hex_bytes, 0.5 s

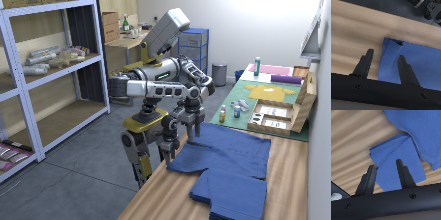R 106 632 1036, 6 100 -6, 67 1 74, 40. L 1 824 1138, 0 100 0, 43 0 90, 48. Base. Camera 893, -1 44 90, 100 3 0

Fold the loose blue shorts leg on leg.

800800800800800800A257C885E9E17837FF802904800800800
